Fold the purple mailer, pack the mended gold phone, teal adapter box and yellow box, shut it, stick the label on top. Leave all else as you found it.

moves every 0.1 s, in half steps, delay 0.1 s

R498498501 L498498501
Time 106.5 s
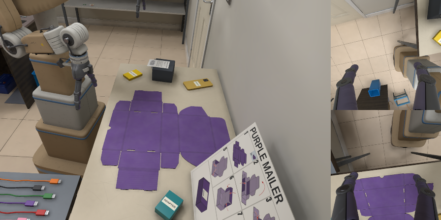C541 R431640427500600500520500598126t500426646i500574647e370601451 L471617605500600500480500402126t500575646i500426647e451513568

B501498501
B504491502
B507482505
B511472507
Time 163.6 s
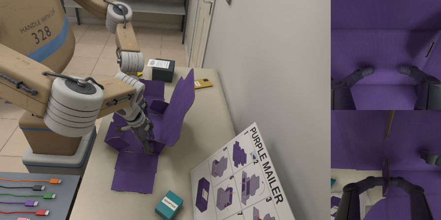C541 R496665387535593510501489599000t500492627i500507630e460574334 L489677424526597498503502600049t500533630i500468631e460581470

R551484503 Li500498501
R552486505
R533488504
Rt500515489i500482486
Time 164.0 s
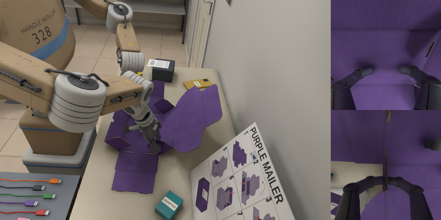C541 R504663387534594510501490599000t500490630i500505630e461572336 L489677424525597498503502600049t500533630i500468631e460581470

Lt500506506
hold
R499496503500500500500
hold
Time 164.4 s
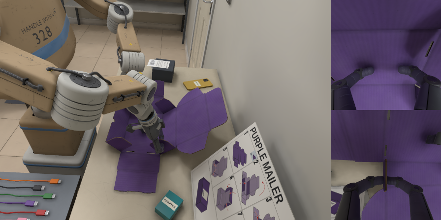C541 R506663387534594510500490599000t500490630i500504630e462572336 L489677424525597497503502600049t500533630i500468631e461581471

hold
R496496501t500515488i500482487
Rt500513490i500484489
R499494503499502498500t500506496i500493496
R499492503499504498500t500499500i500501500
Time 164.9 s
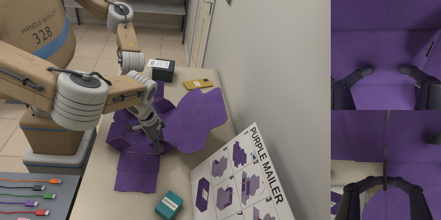C541 R506663387534594510500490599000t500490630i500504631e461572336 L489677424525597497503502600049t500533630i500467631e461581471

Rt500497500i500503500
R497492499500504500500t500495499i500504499 Lt500505506
R493488498500504500500t500487500i500516499
R487478498500504500500t500478501i500526500
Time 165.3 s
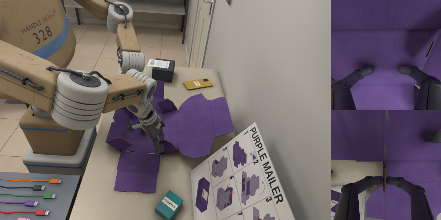C541 R506662387535593509503489599004t500487630i500507631e462571336 L489677424526597497503502600049t500533630i500467631e461581471

R474458498501506502500t500479509i500534516
R461440496504508505500t500476515i500527515
R453446485513516515500i500516510
R453462471525526526500i500506503
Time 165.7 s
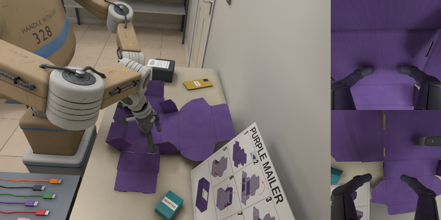C541 R500653386533594510508487599072t500456643i500544645e461568333 L489677424526597497503502600049t500533630i500467631e461581471

R452476461532534534500
R452482454535538539500
R455490456540542542500
R459498456544546545500
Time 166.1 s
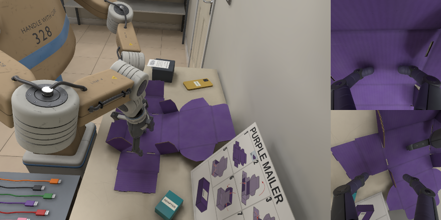C541 R491648379518596522532473591080t500451646i500548647e455566319 L489677424526597497503502600049t500533630i500467631e461581471

R470510463540544542500
R481518472537542539500 Li500499502
R489526478537540537500
R495530483537540537500
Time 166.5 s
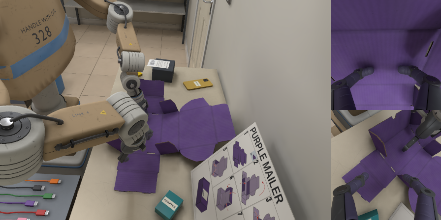C541 R484651371500587549571465561080t500451646i500548647e444570307 L489677424526597497503502600049t500533631i500467631e461581471

R500534485537540537500
R500540487539540536500
R500542487539540536500
R502544487537542537500
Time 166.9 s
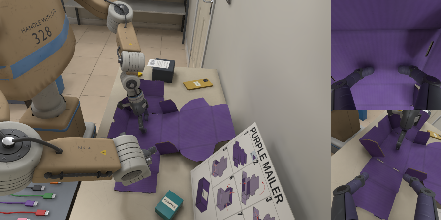C541 R484658368496570571592475530080t500451646i500548647e440578307 L489677424525597497503502600049t500533631i500467632e461581471

R503544489537542539500
R501542491537542537500e507556548 Li500498501
R500528494527530525500e503538537
Re500516515
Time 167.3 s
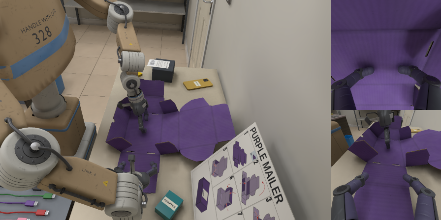C541 R485667366503549587600498497080t500451646i500548647e441589315 L489677424525597497503502600049t500533631i500467632e461581471

R500500500
hold
R499498503
hold
Rt500494500i500506500
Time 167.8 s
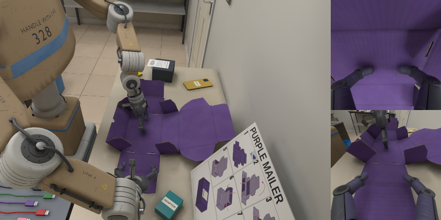C541 R485668366505547588600499495080t500451646i500548647e441592317 L489677424525597497503502600049t500533631i500467632e461581471

Rt500477498i500523498
Rt500460489i500541490
Rt500458482i500545483
Rt500472484i500532483
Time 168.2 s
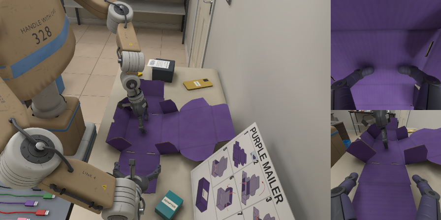C541 R485668366505547588600499495126t500419640i500579642e441592317 L489677424526597497503502600049t500533631i500467632e461581471

Rt500487490i500516489
Rt500491493
Rt500494494
Ri500501499 Li500498500
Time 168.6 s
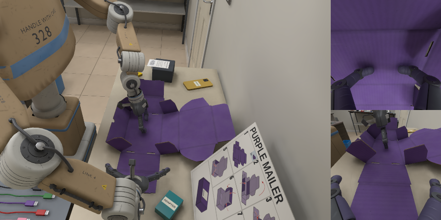C541 R485668366505547588600499495126t500399627i500601629e441592317 L489677424526597497503502600049t500533631i500467632e461581471

R499498504
R511508522501496502500
R528520542499490504500
R536520549499488504500 Li500499501
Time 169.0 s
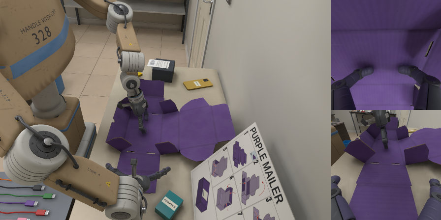C541 R487669368502546589600501497126t500398626i500601629e443592319 L489677424526597498503501600050t500533631i500467631e461581471

R534516542499492503500e518536597
R518512530498492501500e491540564 Li500500501
R506504519e485534538
R499500511500498500500e489520518
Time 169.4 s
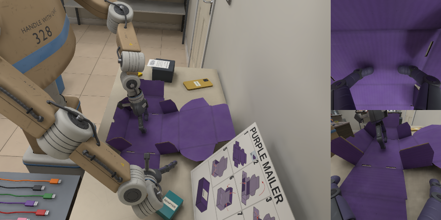C541 R492673376494547588600503505126t500398626i500601629e448599339 L489677424526597497503502600050t500533631i500467631e461581471

Re495508506
hold
Li500500501
R500498506497500499500e502494493
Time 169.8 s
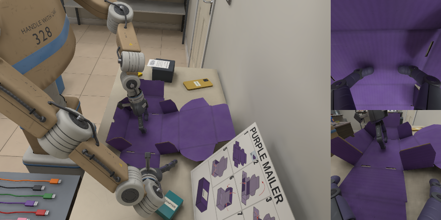C541 R493673376494547588600503505126t500398626i500601629e447601342 L489677424526597497503502600050t500533631i500467631e461581471

R509502520489498499500e514466464
R513506534479496498500e528450462
R511506541479496500500e526460488
R507504542487496500500e516484512
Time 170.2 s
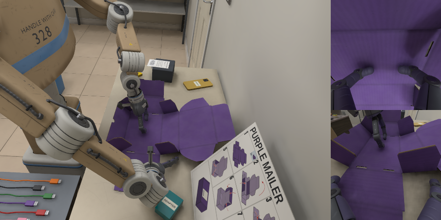C541 R495674381493555583600503506126t500398626i500601629e450596337 L489677424525597497503502600050t500533631i500467631e461581471

R498500540497498499500e508496506 Li500501501
R487498531505500496500
R473496521511500494500
R458494513514500491500 Lt500504505
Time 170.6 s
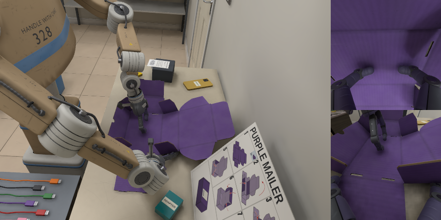C541 R494675388493555583600502507126t500398626i500601629e451593337 L489677424525597497504502600050t500533631i500467632e461581471

R457492511515504487500i500501499
R462490514512508486500i500501499
R474492519508514487500
R484494522505518494500
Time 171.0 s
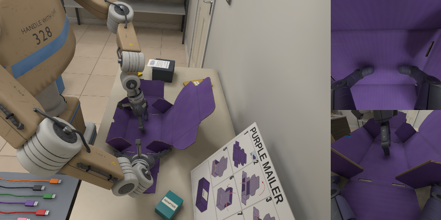C541 R487674390501548588600493502126t500398626i500603628e446593326 L489677424525597497504502600050t500534630i500467631e461581471

R491496518501514497500
R495496512t500501500
Ri500499501 Lt500503506
Lt500502506
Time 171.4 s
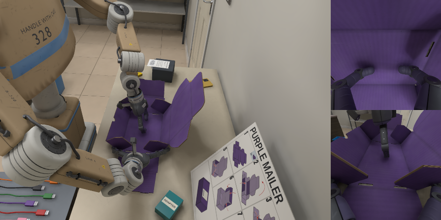C541 R486674392509547588599491494126t500398626i500603628e442594321 L489677424525597497504502600049t500534630i500468631e461581471

Li500499500
Rt500502501i500496503
R500492508501500502500t500511508i500482513
R500486506500500506500t500520513i500466520
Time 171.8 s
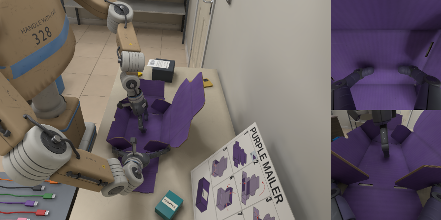C541 R486674392509547588599492494126t500399626i500603628e442594321 L489677424525597498504502600049t500533631i500467631e461581471

R498482507499500509500t500527515i500456521
R497482509499500511500 Li500500501
R498484513501500510500t500531513i500455512
R501486510t500528511i500459509
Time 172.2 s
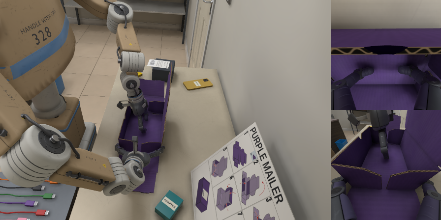C541 R486671391507547588600497494126t500416637i500580641e443592319 L489677424526597498503501600049t500533631i500467631e461581471

R500488508t500533512i500457508 Lt500502505
R500486508t500529511i500465509
R500486506t500521510i500477509
R502490506501500502500t500514507i500486507
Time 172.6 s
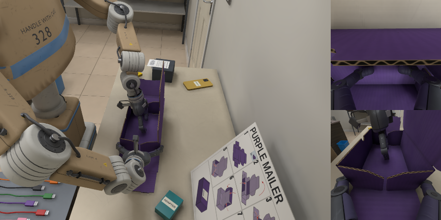C541 R486670391505547588600499494126t500418640i500579642e443591319 L489676424526597498503502600049t500533631i500467631e461581471

R503492503t500511506i500489506
R503496503t500509504i500492504
R503496503t500507504i500493504
R503494503t500506503i500494503
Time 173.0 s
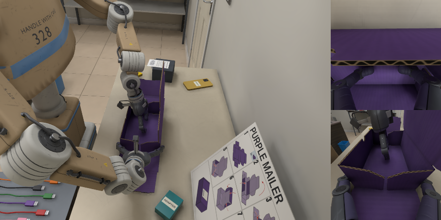C541 R486670390505547588600499495126t500417641i500583641e443591319 L489677424525597497503502600049t500533631i500467631e461581471

Ri500495503
Rt500505503 Li500500501
Ri500495502
Rt500504502i500495502 L496500501496502499500
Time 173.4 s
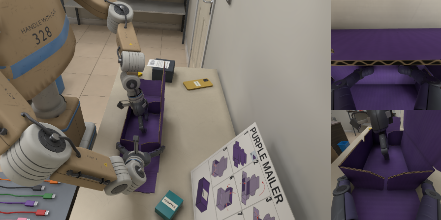C541 R486670390505547588600500495126t500416641i500585641e443591319 L489677424526597498503502600049t500533631i500467631e461581471

L494478502496506499500
L497444503
L497408505t500500499i500500499
L496388501t500498496
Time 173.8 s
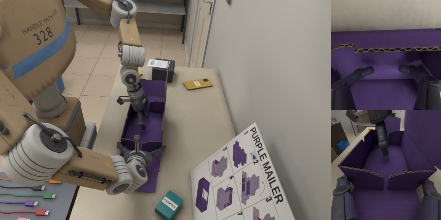C541 R487670391505547588600500494126t500416641i500586640e444590319 L489669424526597495506503600051t500535635i500467632e463578474

Rt500504502 L496384501e521426508
L499386504498500501500e521406506
L500394513496500499500t500500499e518398517
L501416531489498497500e518416551
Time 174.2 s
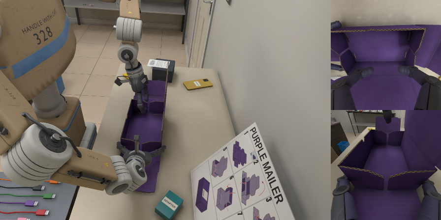C541 R486670390505547588600500494126t500416641i500586640e443590319 L489646424526596494506505600049t500533631i500467631e468563478

L502440552478498496500e518450597
L501462569471498494500
L501470575464498492500
L501472577462496491500
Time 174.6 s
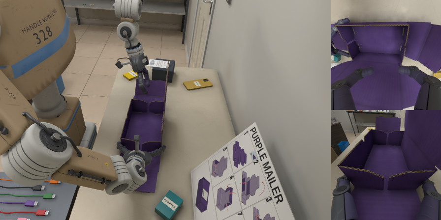C541 R486670391505547588600500494126t500416641i500586640e443590319 L490635434530593479505521598049t500533631i500467631e472551495

L502474579462496491500
L504482585464496492500
L502492594463498495500
L503504604464500499500
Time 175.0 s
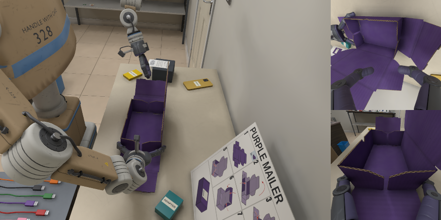C541 R486670390505547588600500494126t500416641i500586640e443590319 L491631450536582457504545589049t500533631i500467631e464557529

L505514610465500501500
L506520613465500501500
L506520613465500501500
L506514584473500500500
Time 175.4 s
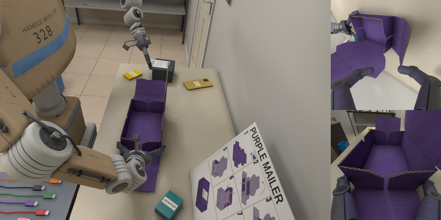C541 R486670391505547588600500494126t500416641i500586640e443590319 L492634472536569438504566575049t500533631i500467631e440564557

L501504537
hold
hold
hold
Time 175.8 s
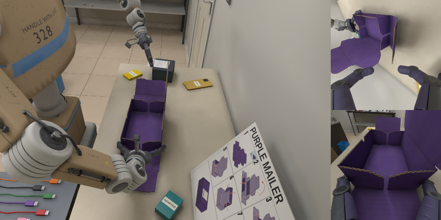C541 R486670391505547588600500494126t500416641i500586640e443590319 L493635480536564432504572569049t500533631i500467631e430565562

hold
L497498499
L497498497
hold
hold
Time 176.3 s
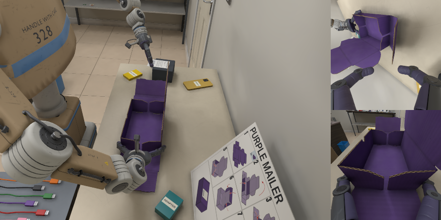C541 R486670391505547588600500494126t500416641i500586640e443590319 L493635480536564432504572569049t500533631i500467631e430565562

hold
L501538504497502499500
L504578511
L505600517496502499500
L505596515496500499500
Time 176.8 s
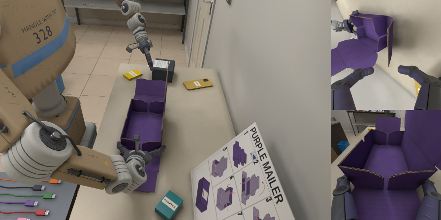C541 R486670391505547588600500494126t500416641i500586640e443590319 L493643481536563431505573568049t500533631i500467631e432569561

L501586496
L496572474e527548464
L493550458e527538466
L494526447e523528472
